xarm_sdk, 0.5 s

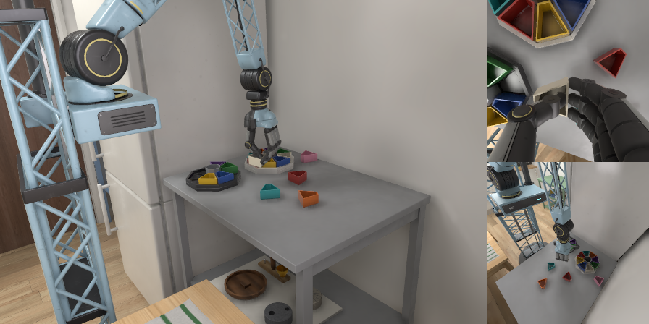R 590 56 111, 3 -5 -100, 57 -82 6, 0, tips 0 -13 175, 30 8 178, 0 8 178, -30 9 178. Camera -128 -1081 579, 46 82 -34, 86 -50 -6
arm.set_servo_cartesian([589.8, 55.7, 111.2, 176.8, 0.1, 34.8])
arm.set_gripper_position(0)
arm.move_thumb(0.0, -12.9, 175.4)
arm.move_index(30.3, 7.6, 178.2)
arm.move_middle(0.0, 8.3, 177.9)
arm.move_ring(-30.3, 8.8, 177.8)

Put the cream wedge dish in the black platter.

arm.set_servo_cartesian([523.3, 143.5, 104.9, 177.0, 0.1, 49.7])
arm.move_thumb(0.0, 0.3, 168.6)
arm.move_index(30.3, -0.2, 175.1)
arm.move_middle(0.0, 1.7, 175.5)
arm.move_ring(-30.3, 1.2, 174.9)
